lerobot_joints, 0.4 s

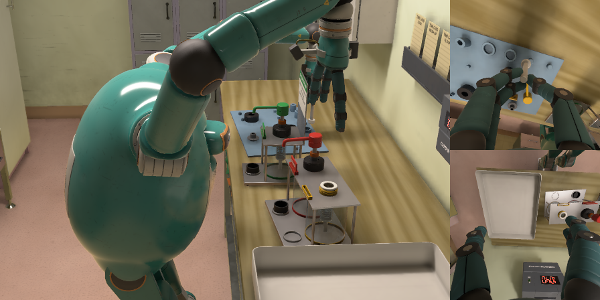R joints 4 139 33 86 139 -107 -67, 342 -351 450, 0 0 -100, 0 100 0, 126, tips 0 -75 146, 12 74 147, -12 74 147. L joints 93 74 -83 59 -77 86 -72, 555 481 146, 1 0 -100, 23 -97 1, 0, tips 0 9 145, 12 -11 147, -12 -4 145. Torso joints 472. Base. Camera 1 -1374 868, 12 89 -43, 99 -13 0
{"right_j1.pos": 3.7, "right_j2.pos": 138.8, "right_j3.pos": 32.8, "right_j4.pos": 85.9, "right_j5.pos": 139.3, "right_j6.pos": -107.2, "right_j7.pos": -66.9, "right_grip.pos": 100, "right_thumb_x.pos": 0.0, "right_thumb_y.pos": -74.9, "right_thumb_z.pos": 145.6, "right_index_x.pos": 11.5, "right_index_y.pos": 73.6, "right_index_z.pos": 146.7, "right_middle_x.pos": -11.5, "right_middle_y.pos": 73.6, "right_middle_z.pos": 146.7, "left_j1.pos": 92.7, "left_j2.pos": 74.1, "left_j3.pos": -82.8, "left_j4.pos": 59.0, "left_j5.pos": -77.1, "left_j6.pos": 86.1, "left_j7.pos": -72.0, "left_grip.pos": 0, "left_thumb_x.pos": 0.0, "left_thumb_y.pos": 9.3, "left_thumb_z.pos": 145.1, "left_index_x.pos": 11.5, "left_index_y.pos": -11.1, "left_index_z.pos": 147.3, "left_middle_x.pos": -11.5, "left_middle_y.pos": -4.3, "left_middle_z.pos": 144.7, "t1.pos": 471.5, "forward.pos": 0.0, "left.pos": 0.0, "turn_left.pos": 0.0}

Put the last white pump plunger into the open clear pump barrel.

{"right_j1.pos": 3.8, "right_j2.pos": 138.8, "right_j3.pos": 32.9, "right_j4.pos": 85.8, "right_j5.pos": 139.3, "right_j6.pos": -107.4, "right_j7.pos": -66.9, "right_grip.pos": 100, "right_thumb_x.pos": 0.0, "right_thumb_y.pos": -74.9, "right_thumb_z.pos": 145.6, "right_index_x.pos": 11.5, "right_index_y.pos": 73.6, "right_index_z.pos": 146.8, "right_middle_x.pos": -11.5, "right_middle_y.pos": 73.6, "right_middle_z.pos": 146.8, "left_j1.pos": 102.0, "left_j2.pos": 70.9, "left_j3.pos": -83.8, "left_j4.pos": 69.6, "left_j5.pos": -75.5, "left_j6.pos": 90.9, "left_j7.pos": -56.2, "left_grip.pos": 0, "left_thumb_x.pos": 0.0, "left_thumb_y.pos": 4.2, "left_thumb_z.pos": 142.9, "left_index_x.pos": 11.5, "left_index_y.pos": -3.4, "left_index_z.pos": 144.5, "left_middle_x.pos": -11.5, "left_middle_y.pos": -4.3, "left_middle_z.pos": 144.7, "t1.pos": 471.0, "forward.pos": 0.0, "left.pos": 0.2, "turn_left.pos": 0.0}
